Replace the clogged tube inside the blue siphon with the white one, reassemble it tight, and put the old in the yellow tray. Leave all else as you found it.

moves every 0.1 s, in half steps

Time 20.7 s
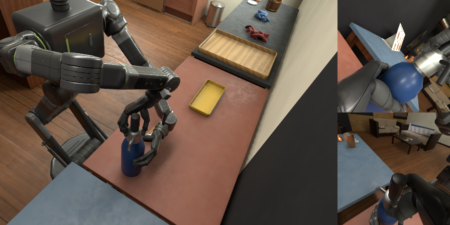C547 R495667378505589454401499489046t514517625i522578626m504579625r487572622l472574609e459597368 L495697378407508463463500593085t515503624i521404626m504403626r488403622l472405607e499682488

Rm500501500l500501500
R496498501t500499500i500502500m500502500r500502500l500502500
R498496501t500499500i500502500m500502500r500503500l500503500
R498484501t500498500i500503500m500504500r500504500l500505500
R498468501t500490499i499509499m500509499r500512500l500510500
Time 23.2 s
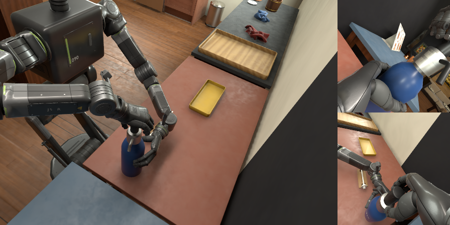C547 R495655377496598518598500518045t515517625i521577625m504577625r487578622l472580609e402595334 L495697377407509463463500593085t515503624i521403626m504403626r487403622l472405607e499682488

R496496507493566498500e492442523
R496498507494566500500e506474513 Li500522501r501505500l499503501
R497498505492572502500e526500503
R499498504492582502500e548514501
R501496504490590503500
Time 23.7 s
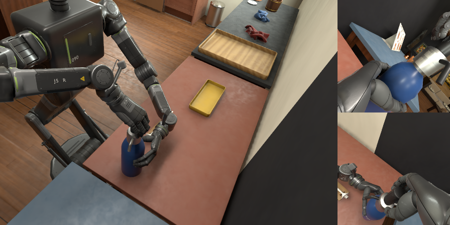C547 R494655377505599511590500456045t515517625i521577625m504577625r487578622l472580609e405589337 L495697377407509463463500593085t515503624i521404626m504403626r488403622l471405607e499682487

R502498506491598505500
R502496506491606506500
R502498506492610510500
R502498506495608512500t500502500r500497500l500496500e607472574
R499498504497608513500t500507499i500497500m500498500
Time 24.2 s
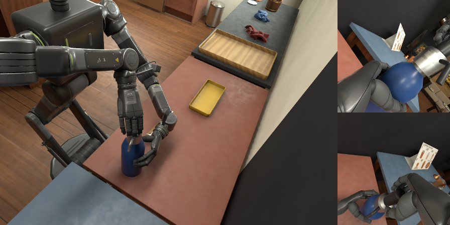C547 R495655377504600501520500402044t515518625i521577625m504577625r487576622l472578609e430581351 L495697377407509463463500593085t515503624i521404626m504403626r488403622l471405607e499682487

R497498505499608511500t500502500i500499500l500499500 Lm501512499r500506501l500502501
R497498505500608508500t500504499i500498500l500499500e568508552
R499498504501600504500t500508499i500496500m500497500r500495500l500496500e550502546
R499498502501584502500t500503500m500496500e534492542 Lt500454496l500504502
R499498502500558500500t500502500i500492500m500491500r500494500l500495500e520486534
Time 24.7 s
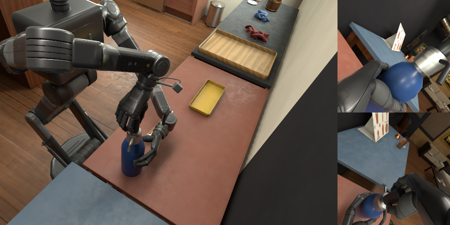C547 R495655378500600500445500417032t515525624i521572625m504573625r487571622l472574609e446580364 L495697377407509463463500593085t515503625i521403625m504403626r487403622l472405607e499682488

R499498502500530500500t500497501i500495500m500495500r500494500l501495500
Ri500495500m500495500r500494500l501495500
Rt500501500i500499500m500499500r500495499l500494500
Rt501510498i500496499m500498499
Rt501516496i500492498m500497499
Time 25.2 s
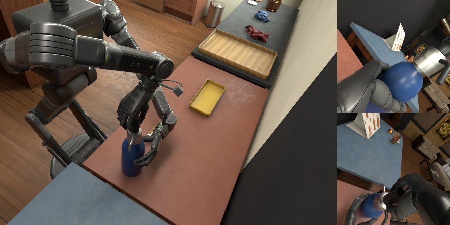C547 R495655378499600500434500425027t515525624i521567625m504566625r487563621l472566609e447579366 L495697377407508463463500593085t515503624i521403625m504403626r487403622l472405607e499682488

hold
Rt501514497i500490498m500495499r500498500l500498500
hold
Rt501515496i499489497l500498500
R498498501r500499500
R499498498500496500500
R499498498500478500500
R498496501500452500500
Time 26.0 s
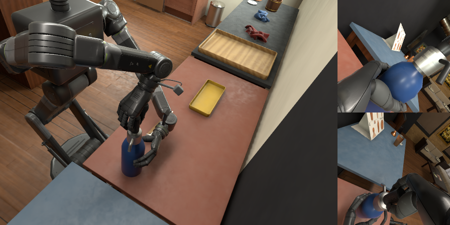C547 R495655377499600500442500418024t516527624i521567625m504565625r487561621l472562609e446579366 L495697377407508463463500593085t515502625i521403625m504403625r487403622l472405607e499682487

R498496501499422498500t500513497i500491498e469480484
R499498502499400498500t499512497
R499498502500390500500m501497499 Ll500503501
R499498502500388500500e432496450
R501496502500386500500
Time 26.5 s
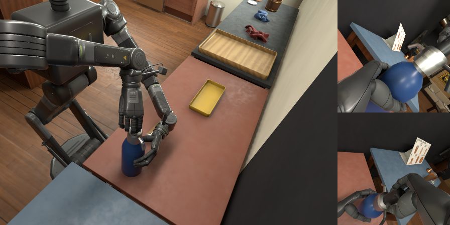C547 R495655377499600500527500404024t516527624i521567626m504565625r487561621l472562609e434576357 L495697377407508463463500593085t515502625i521403625m504403625r487403622l472405607e499682487

R499498502499386498500e414516434
R499498502499386498500
R499498502500386500500t499513497m500497499
R499498504500392500500t499515496i499490497m500496499e414548445
R497498505500398500500t498512497i500491498m500497499
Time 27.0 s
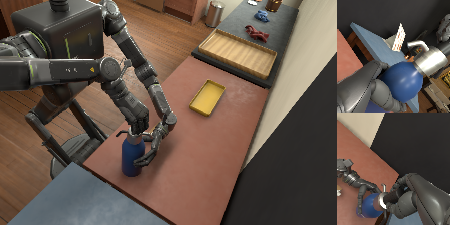C547 R495655377499600500592501460024t516527624i521567626m504565625r487561621l472562609e412584341 L495697377407508463463500593085t515503625i521403625m504403625r487403622l472405607e499682488

R497496505499406498500
R499498504499414498500t499512497
R501498504500418500500
R499498504500420500500e495568474
R499498504500418500500e509590473
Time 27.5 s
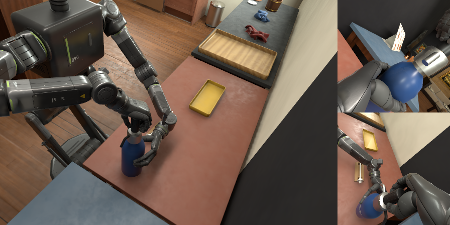C547 R495655378500600500592500540024t515527624i521566626m504565625r487561621l472562609e404596334 L495697378407508463463500593085t515503624i521403625m504403625r488403622l472405607e499682488

R497498503500414500500e525598479
R497498503500404500500t501513497e543584490
R497498503500392500500t501515496i499490497m500496498
R499498504500384500500t501517495i499489497m500495498
R497498505500384500500t501518495
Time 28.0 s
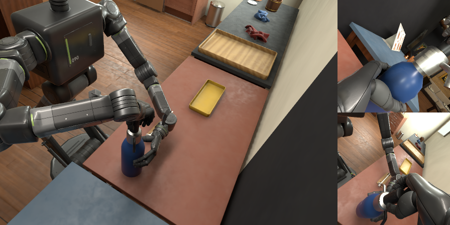C547 R495655377500600500527500596024t515527624i521566626m503565625r487561621l472562609e416614333 L495697377407508463463500593085t515503624i521403625m504403625r487403622l472405607e499682488

R497498505500384500500e594508534
R497498503500384500500e597490544
R499498502498384501500
R499498502498384501500e588484555
R499498502496384501500e576464558
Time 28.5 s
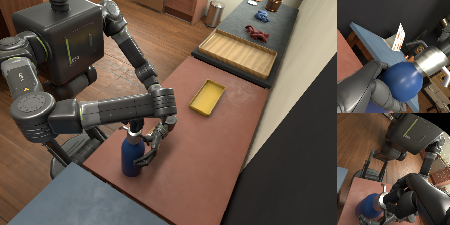C547 R495655377500600502433499575023t515527624i521566626m503564625r487561621l472562609e438614343 L495697377407508463463500593085t515503625i521403625m504403625r487403622l472405607e499682488

R499496502496386499500e562434560
R498496501496402499500e542422555
R498496501496420501500e528428548
R498498499496452501500
R498498499498480501500 Lt501455496m499513500r500506500l500503501
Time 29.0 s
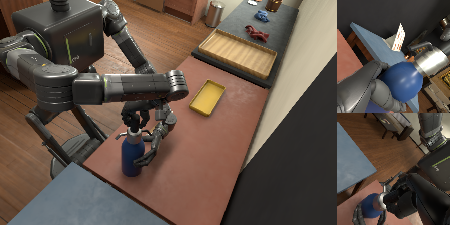C547 R495655378500600501401499517023t516527624i521566626m503564625r487561621l472562609e448599355 L495697377407508463463500593085t515502625i521403625m504403625r487403622l472405607e499682488

R498498499
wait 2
Rt500510497i500494498m501498499
R498498501500502500500t500501500i500499500m500499500
Rt500499500i500501500m500501500r500501500l500501500e499492502 Lr501507501
R498498501500504500500t500499500i500502500m500502500r500502500l500502500
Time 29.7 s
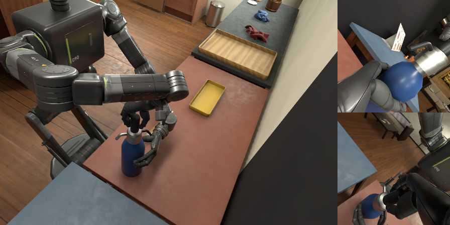C547 R495655377499600501402499518026t516525625i521567626m503565625r487561621l472563609e448599355 L495697377407508463463500593085t515502625i521403625m503402625r487402622l472405607e499682488

R499498502498522499500t500499500i500502500m500503500r500503500l500503500
R497498503498544501500t500498500i500503500m500503500r500503500l500503500
R498498501500572500500t500493500i500507500m500508500r500511500l500511500e475504476
R498498501502594499500t500491500i500509500m500510500r500514500l500513500
R498496501499604498500t500494500i500506500l501512500e442498456
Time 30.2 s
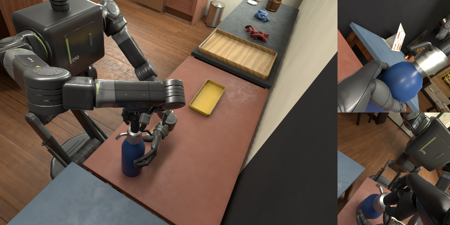C547 R495655377500600500420500560041t515518625i521575626m504573625r487572621l472574609e443599350 L495697377407508463463500593085t515502625i521403625m503402625r488402622l472405607e499682488

R497496503499606498500t500498500
R499496502500608500500
R499498502502608499500
R499498502501606498500
R499498502501606498500
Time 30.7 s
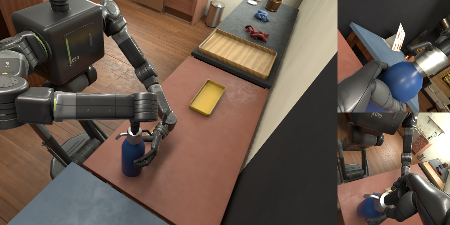C547 R495655377500600500500500600046t515516625i521577626m504577625r487577621l473580609e424599339 L495697377407508463463500593085t515502625i521403625m503403625r488402622l472405607e499682488

R499496504499606498500e413478478
R499496504499606498500
R499494504499602498500e433448504
R499496504501598498500
R501496504501584498500e470420533
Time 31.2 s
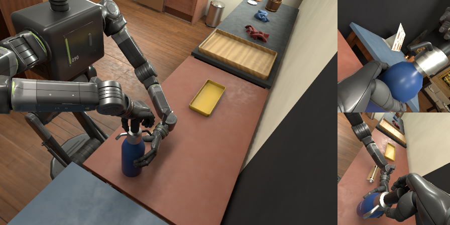C547 R495655377500600500578501562046t515516625i521577626m504577625r487577621l473580609e406589337 L495697377407508463463500593085t515502625i521403625m503402625r488402622l472405607e499682488

R500498506499568498500
R499496504498558499500
R499496504498556501500e509434547
R499498502500558500500e509458535
R499500502500560500500e513474524
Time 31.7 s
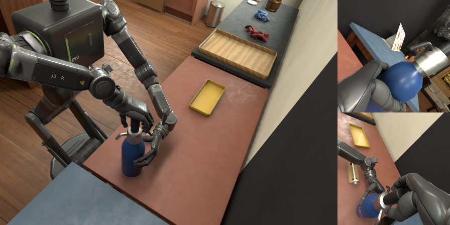C547 R495654377500600499598500518046t515516625i521577626m504577625r487577621l473580609e405571348 L495697377407508463463500593085t515502625i521403625m503402625r488402622l472405607e499682487

R499498502500562500500e518488512
R501496504500570500500e526510497
R501498504500588500500e547528489
R501498504499600498500e568540490
R501496504499608498500e585530506
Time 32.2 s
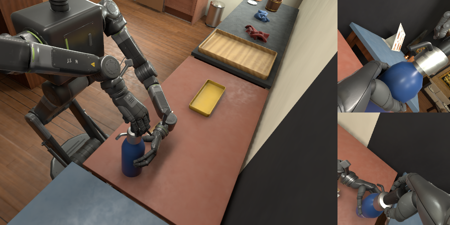C547 R495655377500600500585500447046t515516625i521577626m504577625r487577621l473580609e414574348 L495697377407508463463500593085t515502625i521403625m503402625r488402622l472405607e499682487

R501498502500608500500
R499498504501608502500
R498498507501608502500t500502500i500499500r500497500l500496500e584484566
R497498505501608502500t500507499i500496499m500499500
R499498502501608502500t500503500i500497500r500499500l499500500
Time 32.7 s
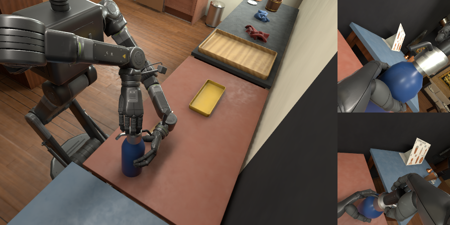C547 R495654377500600500517500401045t515517624i521577626m504577625r487576621l473578609e435574360 L495697377407508463463500593085t515502625i521403625m503402625r488402622l472405607e499682487

R499500502501608502500t500503500i500498500r500499500l500499500e562512545
R499500502501600502500t500507499i500496500m500498500r500495500l500495500
R499498502500582500500t500503500m500496500r500496500l500496500
R499498502500558500500t499503500i500495500m500491500r500492500l500493500
R497498503500530500500t499502501i500495500m500489500r500496500 Lm501514499r499507501
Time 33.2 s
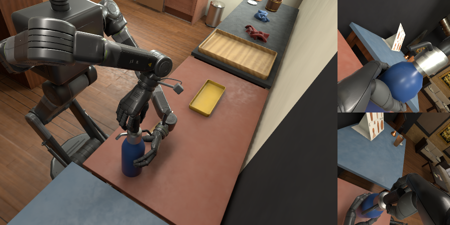C547 R495654378500600500439500421033t516524624i521571625m504574625r487571621l472573609e446578367 L495697377407508463463500593085t515502625i521403625m503402625r488402622l472405607e499682487

Ri500495500m500495500r500496500l500495500
Rt500504500i500499500m500496500r500496500l500496500
R498498501i500498499m500499499r500494500l500495500
R500498500t501510497i500494498m501497499
R500498500500488500500t502516495i500490497m501496498
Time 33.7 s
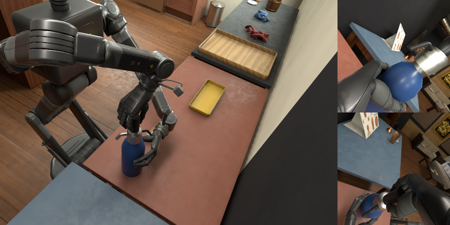C547 R495654378500600500432500426026t515526625i521568625m504566625r487563621l472565610e447578367 L495697377407508463463500593085t515502625i521403625m504403625r487402622l472405607e499682487

R500498500500466500500t501513496i499493498m500497499
R498496501500436500500t501512497i499492498m500496499l500499500e476484490
R498496501500410500500
R499496502499392498500
R501496502499386498500e435488453
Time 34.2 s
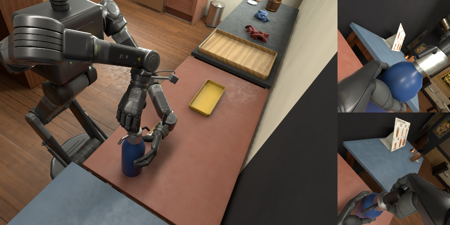C547 R495655377499600500476500403024t516528624i521567625m504565625r487561621l472563609e439575362 L495697377407508463463500593085t515502625i521402625m504402625r487402622l472405607e499682487

R501496502499386498500
R499498502500386500500e419508437
R499498502500386500500
R499498504500386500500t498512497e406536430
R499498504500388500500
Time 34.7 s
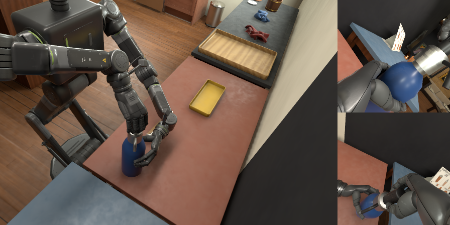C547 R495654378499600500576501435024t516528624i521567625m504565625r487561621l472563609e419578347 L495697378407508463463500593085t515502625i521403625m504403625r487402622l472405607e499682488

R497496505499394498500e419548447
R499496504499400498500
R499498504499410498500
R499498504502416499500e469554471
R499496504500420500500e485574469
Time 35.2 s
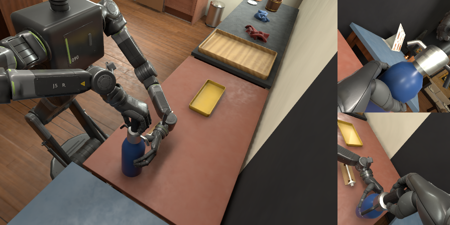C547 R495654378500600500599500513024t515527624i521567625m504565625r487561621l472563609e404590336 L495697378407508463463500593085t515502624i521403625m504403625r487403622l472405607e499682488

R499496504500418500500e502588470
R499498502500414500500e518594476 Lt500455496m500513500r501506501
R497498503500408500500e531584485
R497498505500400500500t500513497
R497498505500392500500t500516495i500491498
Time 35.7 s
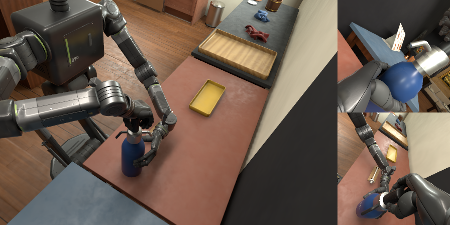C547 R495654377500600500563500578024t515527624i521567625m504565625r487561621l472563609e409611332 L495697377407508463463500593085t515502624i521403625m504403625r487402622l472405607e499682488

R499498504500386500500t500514496i500492498
R497496505500382500500t500516495i500491498
R497498505500382500500t500517495i500490497m500495498e598500540
R497498505498384501500
R497496503496382501500i500490498e591484554
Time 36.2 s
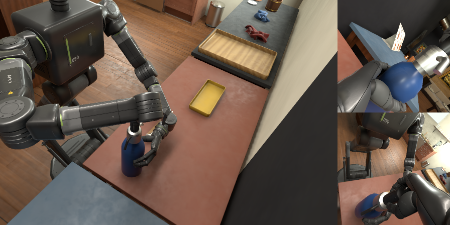C547 R495654377501600501469499595023t515527624i521567625m503565625r487561621l472563609e432614339 L495697377407508463463500593085t515502624i521403625m504403625r488402622l472405607e499682488

R497498503496382501500e589476559
R499496502496384501500e570452560
R499496502496390501500e554424562
R498496501496406501500e539416558
R498496501496432501500e522436544
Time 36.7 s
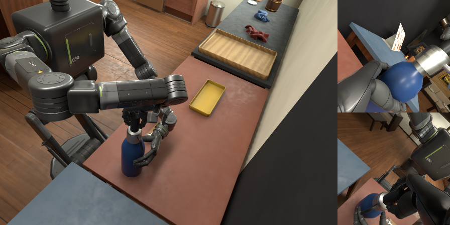C547 R495654378500600502405499530023t515527624i521567626m503564625r487561621l472563609e447601353 L495697377407508463463500593085t515502624i521403625m504403625r488402622l472405607e499682488

R498496499496464501500
hold
R498498499
hold
Rt500515496i500491498m501497499
Rt500506499i500496499m500499500
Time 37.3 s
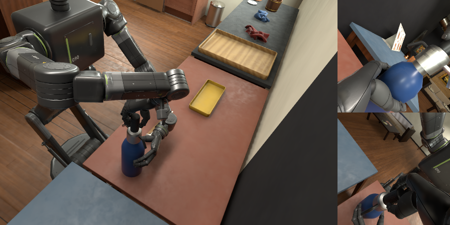C547 R495654377499600501401499515023t515527624i522567626m504565625r487561621l472563609e449598356 L495697377407508463463500593085t515502625i521403625m504402625r488402622l472405607e499682488

Rt500499500i500501500m500501500
R498498501499502498500t500499500r500501500l500501500
Rt500499500i500502500m500502500r500503500l500503500
R498498501500518500500t500499500i500503500m500503500r500504500l500504500
R499498502500540500500t500496500i500505500m500505500r500506500l500506500e492500492
R499498502500570500500t500490500i500509500m500510500r500514500l500513500
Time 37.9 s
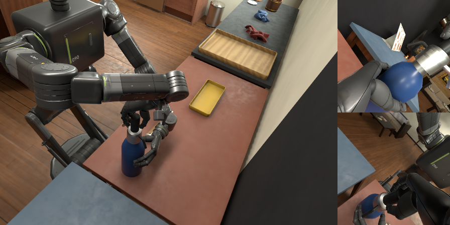C547 R495654377500600500403500523030t515524624i521570626m503568625r487564621l472566609e448598355 L495697377407508463463500593085t515502625i521403625m504402625r487402622l472405607e499682487

R499496502500592500500t500492500i500507500l500513500e462500467
R498498501500604500500
R498498501500606500500t500499500m501502500e435498453 Lt501456497l499504502
R497498503502608499500e423508446
R499496502501608498500
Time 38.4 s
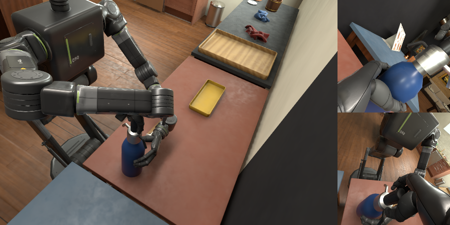C547 R495654377500600500459500591047t515516624i521578626m504577625r487578621l472580610e434598344 L495697377407508463463500593085t515502625i521403625m504403625r487402622l471405607e499682488

R499496502499608498500e407516449 Lr500505500l500506502
R499496502499608498500
R499496502501608498500
R499496502501608498500e413470484 Lt501455496r500506501l500503501
R499496504499602498500
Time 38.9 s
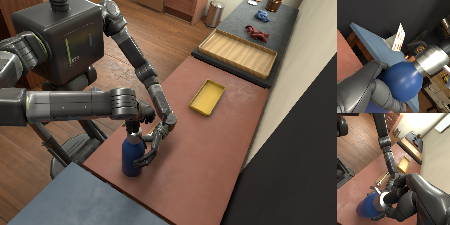C547 R495654377500600500550500586047t515516624i521578626m504577625r487578621l472580610e412597335 L495697377407509463463500593085t515502625i521403625m504403625r487402622l471405607e499682488

R499496504499596498500
R499496504499588498500e463432523
R499496504501578498500
R499496504499570498500e495408551
R499498504500566500500
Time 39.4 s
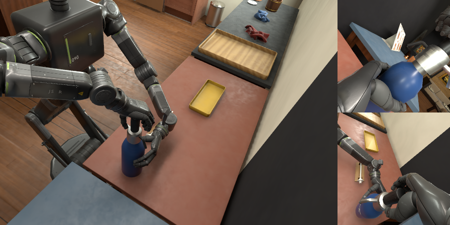C547 R495654377500600500595500530047t515516624i521578626m504577625r487578621l472580610e404580342 L495697377407508463463500593085t515502624i521403625m504403625r487402622l471405607e499682487

R499496502500564500500e516422560
R499498502500566500500e519456538
R499498502500566500500e522490513
R499498502500578500500e534516495
R499496502500596500500e558532491
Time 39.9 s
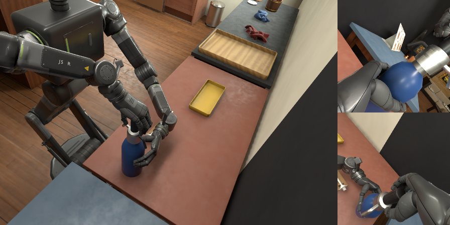C547 R494654377500600500596500471047t515516624i521578626m504577625r487578621l472580610e409571349 L495697377407509463463500593085t515502624i521403625m504403625r487402622l471405607e499682487

R501498504500606500500e579540495
R501498504500608500500e590520519
R499498504500608500500
R498498507498608501500t500503500i500498500m500499500r500499500
R496498507501608502500m499500500r500497500l500496500e582490565
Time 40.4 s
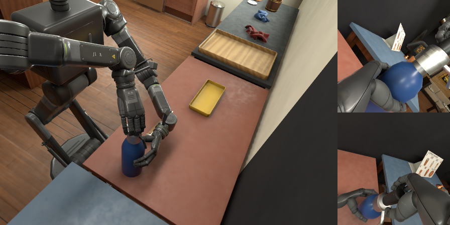C547 R495654377501600500534500406046t515516624i521577626m504577625r487578621l472580610e429574356 L495697377407508463463500593085t515502625i521403625m504403625r487402622l471405607e499682487

R498500507501608502500t501509499i499495499m500498500
R497498505501610502500t500502500i500497500m500497500l500498500
R497500505501608502500t500505500i500496500m500498500r500495500l500495500e559516542
R499498504501596502500t500499500i500499500r500499500l501500500
R499498504500576500500t500504500i500495500m500495500r500495500l500495500
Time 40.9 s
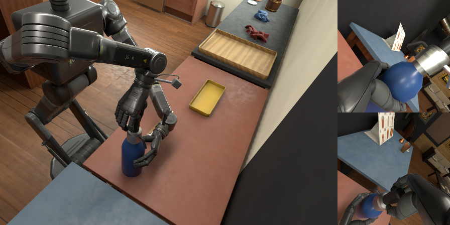C547 R495654378500600500446500416035t515523624i521572625m504574625r487572621l472574610e445575367 L495697377407508463463500593085t515502625i521403625m504402625r487402622l471405607e499682487

R499498502500548500500t500504500i500495500m500489500r500496500 Ll501504502
Ri500495500r500495500l500495500
Rt500504500i500499500m500495500r500496500l500495500
Rt500502500i500498500m500501500r500494500l500493500
Rt501509498i500494499m500499499r500494500
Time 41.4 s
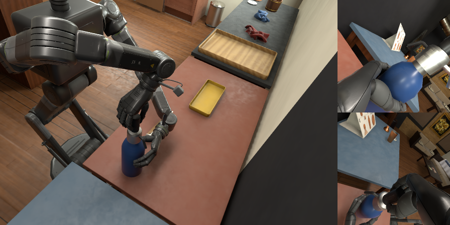C547 R495654378500600500430500429026t515526625i521569626m504565625r487567621l472568610e447577368 L495697377407509463463500593085t515502625i521403625m504402625r487402622l472405607e499682487

R498498501500498500500t501515496i499490498m500497499
R498498501500480500500t501517495i499489497m500496499
R498498499500458500500t502518495i499488497m500495499l500499500
R498498499500428500500r500498500l500498500
R499498498500406500500e458480476
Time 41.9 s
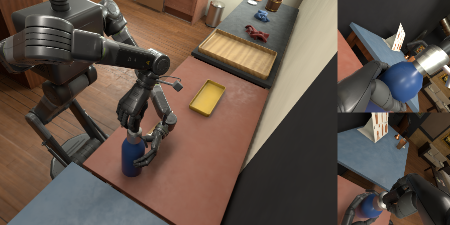C547 R495654378499600500451500413022t516528624i521568626m503563625r487561621l472563610e444576366 L495697377407508463463500593085t515502625i521403625m504402625r487402622l472405607e499682487

R500498500500392500500t500518495i500488497
R500498500500388500500
R498498501499390498500e426498443
R500498500499388498500
R499498502500390500500t499516495
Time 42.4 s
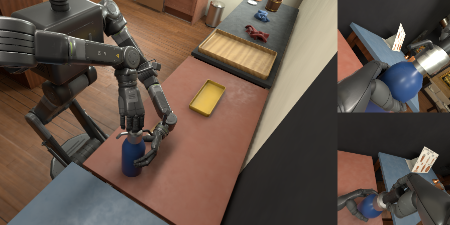C547 R495654377500600500544500410022t516528624i521568626m503563625r487560621l472562610e427574354 L495697377407509463463500593085t515502625i521402625m504402625r487402622l472405607e499682487

R501498502500390500500e411536431
R501498502500392500500
R501498502500392500500t499515496
R499498504500400500500i500489497e432550456
R499498504499410498500
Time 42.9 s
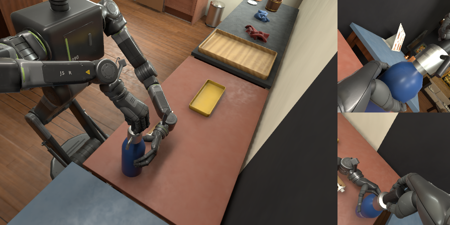C547 R495654377499600499598501482022t515528624i521567626m503564625r487560621l472562610e407585339 L495697377407508463463500593085t515502625i521403625m504403625r487402622l472405607e499682488

R501498504501416498500
R502498506500416500500e487574466
R501498504500418500500e504592468
R501498502500414500500t501514496m501497499e518596474
R499498504500406500500e538588486
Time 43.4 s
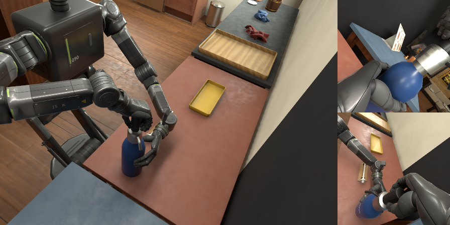C547 R495653377500600500586500551022t514528624i521567626m504564625r487560621l472562610e405603332 L495697377407508463463500593085t515502624i521403625m504403625r487402622l472405607e499682488

R498498507500400500500i499490498 Lt500456497
R498498507500394500500
R500498506500388500500
R498498507500388500500e595510530
R498498507498386501500
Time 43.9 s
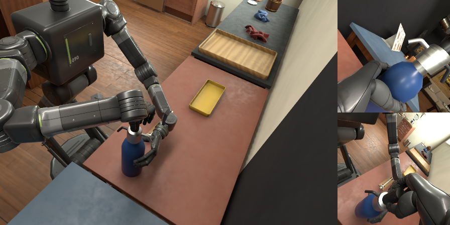C547 R495653377501600501512499599023t515527624i521567626m504563625r487560621l472562610e422614335 L495697377407509463463500593085t515503625i521403625m504403626r487403622l472405607e499682488

R498498507498386501500e596492546
R498496507498386501500t500513496i500491497m500498499
R497494505496388501500e584478556
R495492505496390501500t499513497i500492498e574456559
R497486503496396501500t500516496i500491498m500498499e554424560
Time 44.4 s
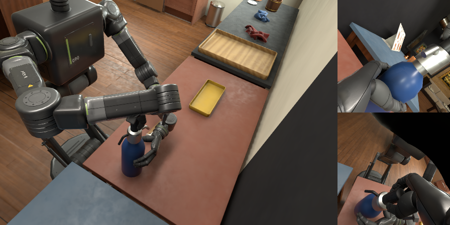C547 R495653378501600502425499567023t515527624i521567626m504563625r487560621l472562610e442610346 L495697377407508463463500593085t515503625i521403625m504403626r487403622l472405607e499682488

R497482503496406501500t500518495i499490497m500497499e540408562
R496480501496420499500i499489497e526410557
R496482501496436499500i499487496m501495498r500499500l500498500e516434545
R498488501496462501500e510464528
R498494501
